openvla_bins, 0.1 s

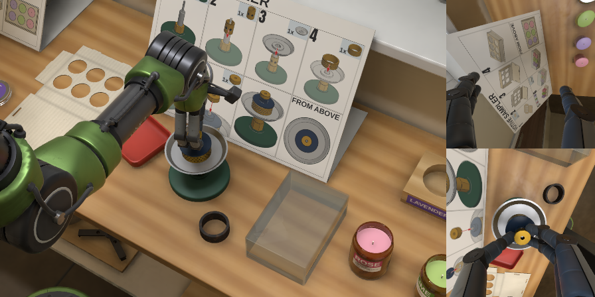R -49 -26 1304, 2 68 74, -23 72 -65, 16, tips 0 -16 144, 12 16 146, -12 16 145. L -505 -425 1437, 12 18 98, -78 63 -2, 126, tips 0 75 145, 12 -74 147, -12 -74 147. Base. Camera 1154, -4 -60 -80

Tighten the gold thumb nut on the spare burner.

128 128 128 127 116 112 35 128 125 129 128 131 129 128 131 128 128 128 128 128 128 128 255 128 128 128 128 128 128 128 128 128 128 128 128
